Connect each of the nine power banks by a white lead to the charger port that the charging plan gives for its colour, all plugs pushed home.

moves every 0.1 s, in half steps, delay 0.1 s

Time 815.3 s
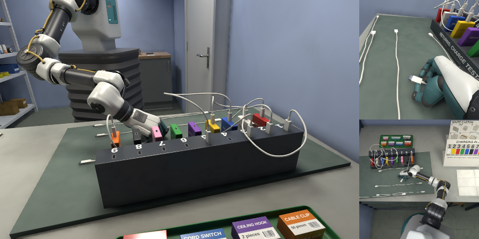C523 R474585418515588545596498473009t518530607i517565608m507543574r490540566l479539559e375521440

Rt500498500
hold
hold
hold
hold
Rt499499501
hold
hold
R500496502
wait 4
Rt500505500i501495500
hold
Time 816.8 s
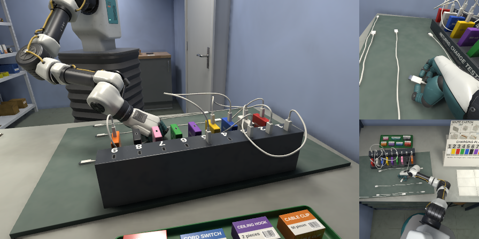C523 R474584418515588545596498473009t517529607i518563608m507543574r490540566l479539559e375521439

Ri500494500
Rt500500499i500499499
Rt501502498i501496498r500500499
Rt501505497i502494496m500500497r500500497l500500497
Rt501507497i501493497l501500497
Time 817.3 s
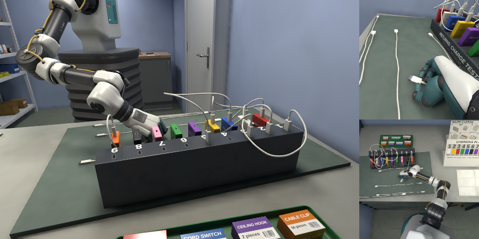C523 R473585418515588545596498473004t518532606i519559608m507543573r490540565l479539559e375521439

Rt500504498i500495498m500500497r500500497
Rt500503499m500500497r500500497l501501498
Ri501496498m500500497l500500498
Rm500500497r500500497l500500498
Rm500500497l500500498
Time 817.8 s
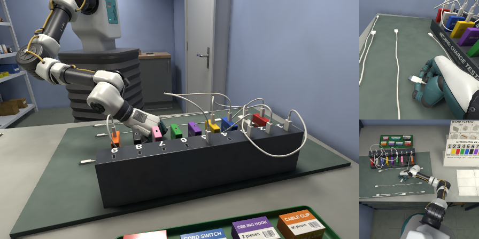C523 R474585418515588545596498473004t518532607i518559608m507544568r490540561l479539555e375521439

hold
Rm500501498r500501498l500501499
hold
Rt500502499i500497499r500501499
Rt500501500i500499500m500499500r500500501
Rt500499500i500501500m500499501r500499501l500499500
Rt500496500i500503500
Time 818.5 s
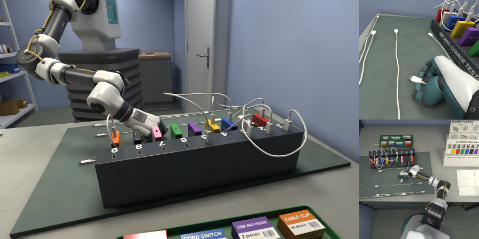C523 R474585418515588545596498473004t518532607i518560609m507544566r490541559l479540553e375521439

Rt500496500i500503499
hold
Rt500501500i500502500m500500503r500500502l501500502
Rt500501500m500500505r500501503l501500503
Rm500500506r500500504l501499503
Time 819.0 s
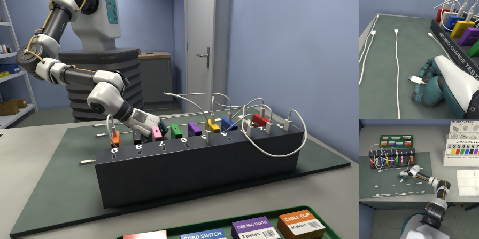C523 R474585418515588545596498473009t518529607i518563608m507543568r490540560l479539554e375521439

Rm500500505r500500504l500500502
Rr500500502l500500502
Rr500500502l500500502
R502496502
Ri499500500r499500502l500500502
hold
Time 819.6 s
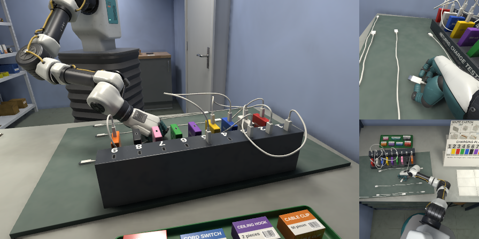C523 R474584418515588545596498473009t518529607i518564608m507543574r490540566l479539559e375521439

hold
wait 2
Rt500505500i501495500
hold
Ri501494500
Rt500499499i500499499
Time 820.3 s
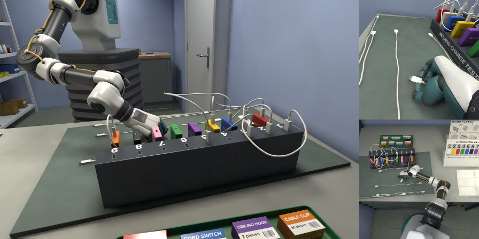C523 R474584418515588545596498473004t518533607i518561609m507543574r490540566l479539560e375521440

Rt500502498i500496498m500500499r500500499l500500499
Rt500505497i501494496m500500497r500500497l501500497
Rt501508497i502492496
Rt501507497m500500497r500500497
Rt501508496i502492496m500500497r500500497l501501497
